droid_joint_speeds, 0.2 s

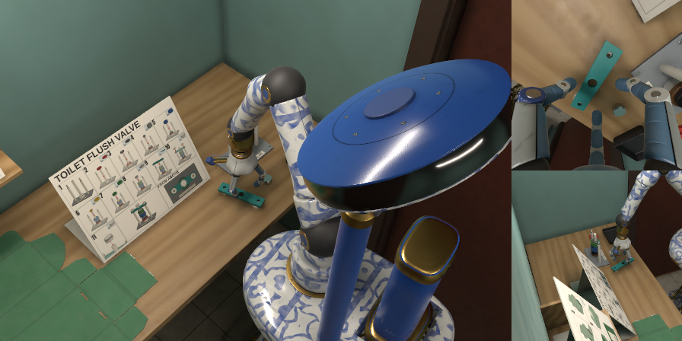R joints 30 37 7 118 -10 26 64, 425 -166 63, 0 0 -100, 17 -99 0, 65, tips 0 -42 147, 35 20 147, -34 20 147. Torso joints 581. Base. Camera -244 680 1472, 37 -50 -78, -80 -59 0

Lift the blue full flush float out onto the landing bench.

[0.29, -0.39, 0.29, -0.15, -0.05, 0.55, -0.20, 0.51, 0.000, 0.000, 0.000, 0.006, 0.003, -0.001, -0.006, 0.003, -0.001, 0.000, 0.000, 0.000, 0.00]
